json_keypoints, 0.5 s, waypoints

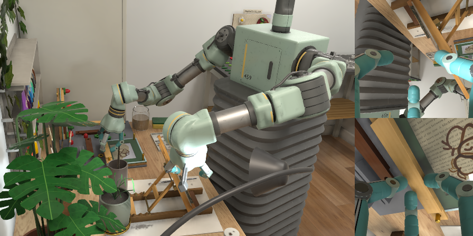R 531 -332 52, 23 -13 -96, -19 97 -17, 21, tips 0 -18 145, 20 12 146, -13 3 145. L 506 156 235, -49 -45 -75, 87 -35 -36, 61, tips 0 39 147, 33 -19 146, -33 -19 146. Base. Camera 1058 807 763, -55 -72 -42, -81 58 6
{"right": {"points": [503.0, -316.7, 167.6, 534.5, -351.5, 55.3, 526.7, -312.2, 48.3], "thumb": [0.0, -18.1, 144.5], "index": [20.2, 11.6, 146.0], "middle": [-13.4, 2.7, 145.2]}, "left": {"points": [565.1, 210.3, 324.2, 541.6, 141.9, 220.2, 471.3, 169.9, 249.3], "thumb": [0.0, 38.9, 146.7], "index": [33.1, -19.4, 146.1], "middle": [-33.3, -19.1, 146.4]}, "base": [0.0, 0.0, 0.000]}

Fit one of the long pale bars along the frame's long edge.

{"right": {"points": [503.3, -316.8, 161.9, 533.4, -344.3, 48.3, 528.6, -319.8, 43.9], "thumb": [0.0, -16.7, 144.1], "index": [12.6, 7.7, 142.9], "middle": [-6.4, 3.8, 142.4]}, "left": {"points": [565.2, 210.5, 324.1, 541.7, 142.0, 220.1, 471.3, 170.1, 249.3], "thumb": [0.0, 39.0, 146.6], "index": [32.9, -19.5, 146.0], "middle": [-33.6, -19.6, 146.1]}}
